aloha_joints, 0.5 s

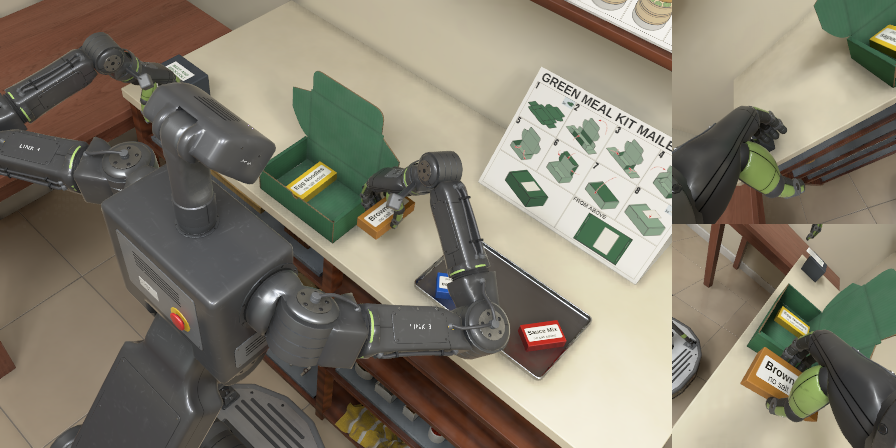R joints 65 34 -53 105 92 -83 -27, 424 -56 968, 0 0 -100, 0 100 0, 49, tips 15 13 124, 21 77 125, 4 77 126, -13 77 121, -27 72 109. L joints 95 122 -82 128 90 -65 10, 279 477 1001, 0 -1 -100, -100 -5 0, 70, tips 15 -4 125, 21 -89 125, 4 -89 125, -13 -89 122, -27 -88 110. Torso joints 387. Base. Camera -383 -637 2084, 49 43 -76, 70 -72 5
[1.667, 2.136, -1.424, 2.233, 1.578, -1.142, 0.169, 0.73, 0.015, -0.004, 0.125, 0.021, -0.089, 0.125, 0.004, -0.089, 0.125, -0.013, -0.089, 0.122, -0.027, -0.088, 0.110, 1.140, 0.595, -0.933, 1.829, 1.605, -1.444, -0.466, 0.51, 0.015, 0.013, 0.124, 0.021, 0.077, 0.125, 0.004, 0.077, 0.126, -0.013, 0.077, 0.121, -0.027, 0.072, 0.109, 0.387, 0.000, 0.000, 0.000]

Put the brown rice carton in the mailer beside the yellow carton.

[1.666, 2.137, -1.426, 2.237, 1.576, -1.140, 0.172, 0.73, 0.015, -0.004, 0.125, 0.021, -0.090, 0.125, 0.004, -0.089, 0.125, -0.013, -0.090, 0.122, -0.028, -0.091, 0.108, 1.210, 0.278, -1.057, 1.648, 1.456, -1.378, -0.349, 0.36, 0.015, 0.040, 0.119, 0.020, 0.062, 0.123, 0.005, 0.067, 0.123, -0.012, 0.075, 0.121, -0.027, 0.072, 0.109, 0.388, 0.000, 0.000, 0.000]
